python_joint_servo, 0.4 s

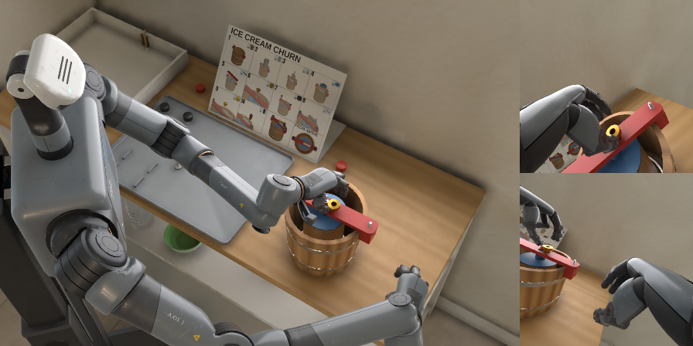R joints 42 41 -26 54 110 -58 -54, 694 -236 243, 5 49 -87, 68 62 38, 39, tips 17 19 124, 26 75 125, 6 75 124, -13 40 67. L joints 34 12 -54 86 -21 -89 93, 622 18 263, 34 5 -94, -80 -51 -31, 40, tips 16 -19 124, 26 -75 125, 6 -76 124, -13 -40 66. Torso joints 845. Base. Camera 260 -834 1572, 12 59 -79, 97 -23 -2
right.servo_j([0.735, 0.719, -0.449, 0.950, 1.914, -1.020, -0.939])
right.gripper.move(0.039)
right.move_thumb(0.017, 0.019, 0.124)
right.move_index(0.026, 0.075, 0.125)
right.move_middle(0.006, 0.075, 0.124)
right.move_ring(-0.013, 0.040, 0.067)
left.servo_j([0.591, 0.210, -0.941, 1.503, -0.368, -1.547, 1.621])
left.gripper.move(0.040)
left.move_thumb(0.016, -0.019, 0.124)
left.move_index(0.026, -0.075, 0.125)
left.move_middle(0.006, -0.076, 0.124)
left.move_ring(-0.013, -0.040, 0.066)
torso.move(0.845)
base.move(0.000, 0.000, 0.000)

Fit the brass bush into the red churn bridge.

right.servo_j([0.734, 0.719, -0.448, 0.948, 1.914, -1.021, -0.940])
left.servo_j([0.757, 0.202, -0.870, 1.418, 0.009, -1.709, 1.537])
left.move_thumb(0.017, -0.019, 0.124)
left.move_index(0.026, -0.074, 0.125)
left.move_middle(0.006, -0.076, 0.125)
